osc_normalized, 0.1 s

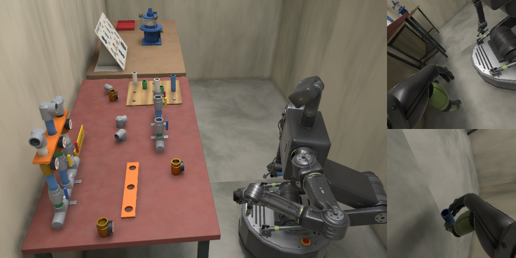R 29 -470 107, -39 -24 -89, 53 -85 -1, 21, tips 15 29 124, 23 65 125, 6 64 125, -10 43 56, -22 42 51. L 267 305 574, -1 0 -100, -30 95 0, 57, tips 15 -11 124, 24 -82 126, 6 -83 125, -10 -40 66, -21 -39 59. Base. Camera 366 1356 1702, 11 -81 -57, -99 -15 2

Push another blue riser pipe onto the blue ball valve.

[0.000, -0.005, 0.005, 0.000, 0.000, 0.000, 0.88, 0.000, 0.000, 0.000, 0.000, 0.000, 0.000, 0.000, 0.000, 0.000, 0.000, 0.000, 0.000, 0.000, 0.000, 0.000, 0.000, 0.000, 0.000, 0.000, 0.000, 0.000, -0.19, 0.000, 0.000, 0.000, 0.000, 0.000, 0.000, 0.000, 0.000, 0.000, 0.000, 0.000, 0.000, 0.000, 0.000, 0.000, 0.000, 0.000, 0.000]
